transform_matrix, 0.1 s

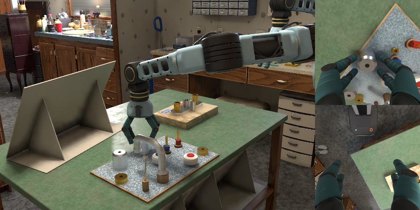R 343 61 1085, 0 0 -100, 0 100 0, 112, tips 19 -66 131, 19 66 131, -19 66 131, -19 -66 131. L 335 631 898, 0 0 -100, -51 -86 0, 47, tips 19 32 131, 19 -31 131, -19 -31 131, -19 31 131. Base. Camera -618 1008 1356, 86 -40 -32, -43 -90 -3
right matrix: -1.000 0.000 -0.002 0.343 0.000 1.000 -0.002 0.061 0.002 -0.002 -1.000 1.085; gripper: 0.112; thumb: 0.019 -0.066 0.131; index: 0.019 0.066 0.131; middle: -0.019 0.066 0.131; ring: -0.019 -0.066 0.131
left matrix: 0.861 -0.509 -0.005 0.335 -0.509 -0.861 0.003 0.631 -0.006 0.000 -1.000 0.898; gripper: 0.047; thumb: 0.019 0.032 0.131; index: 0.019 -0.031 0.131; middle: -0.019 -0.031 0.131; ring: -0.019 0.031 0.131
base: 0.000 0.000 0.000

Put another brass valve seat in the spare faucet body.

right matrix: -1.000 0.000 -0.003 0.343 0.000 1.000 -0.001 0.061 0.003 -0.001 -1.000 1.085
left matrix: 0.865 -0.502 -0.006 0.335 -0.502 -0.865 0.001 0.613 -0.006 0.002 -1.000 0.932; gripper: 0.045; thumb: 0.019 0.029 0.131; index: 0.019 -0.029 0.131; middle: -0.019 -0.029 0.131; ring: -0.019 0.029 0.131
